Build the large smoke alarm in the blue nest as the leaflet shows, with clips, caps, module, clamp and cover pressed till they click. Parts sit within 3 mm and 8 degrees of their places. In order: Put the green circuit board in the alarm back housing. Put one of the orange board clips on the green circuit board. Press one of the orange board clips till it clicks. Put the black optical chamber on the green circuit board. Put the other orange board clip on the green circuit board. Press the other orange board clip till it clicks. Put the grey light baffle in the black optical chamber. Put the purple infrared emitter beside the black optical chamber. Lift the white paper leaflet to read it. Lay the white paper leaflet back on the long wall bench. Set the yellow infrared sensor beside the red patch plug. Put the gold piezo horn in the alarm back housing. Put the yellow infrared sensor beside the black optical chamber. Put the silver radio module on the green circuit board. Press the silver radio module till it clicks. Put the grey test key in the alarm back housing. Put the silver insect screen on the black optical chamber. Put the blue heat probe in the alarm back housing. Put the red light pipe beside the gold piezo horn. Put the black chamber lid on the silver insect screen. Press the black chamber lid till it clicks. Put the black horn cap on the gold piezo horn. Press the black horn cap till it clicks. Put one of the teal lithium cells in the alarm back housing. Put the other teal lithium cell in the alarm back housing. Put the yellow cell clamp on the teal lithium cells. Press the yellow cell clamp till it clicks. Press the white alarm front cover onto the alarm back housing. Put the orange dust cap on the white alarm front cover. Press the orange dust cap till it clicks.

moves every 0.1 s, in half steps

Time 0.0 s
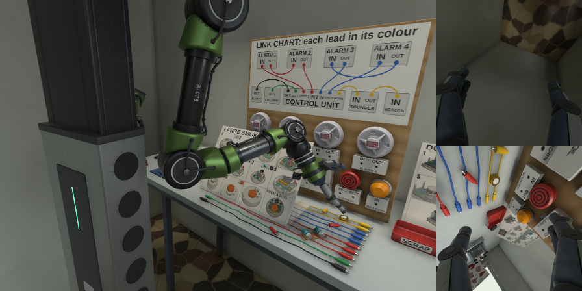C515 R595580419582554517522441578126t500425646i512574647m488574647e475552389 L366582615489588547444533424126t500575645i512426647m488426647e394533517

R501500497 L501498497t500499500i500501500m500501500
L519502494500496500500t500491500i500509500m500509500
L548510487499490498500t500488500i500512500m500512500
L584520479498482496500t500489500i500511500m500511500
L611526473498476496500t500489500i500511500m500511500
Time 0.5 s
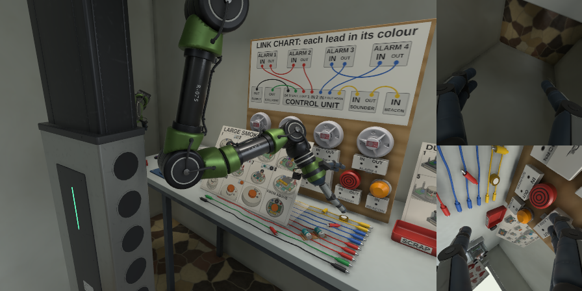C515 R595580419582554517522442578126t500425646i512574647m488574647e475552389 L375584613487588545450534420107t500563646i512438647m488438647e397534516

L632532466502472495500t500489500i500511500m500511500
L644536459508472493500t500489500i500511500m500511500
L650534454515472490500t500489500i500511500m500511500
L651532451517472486500t500489500i500511500m500511500
L652528448516470480500t500489500i500511500m500511500
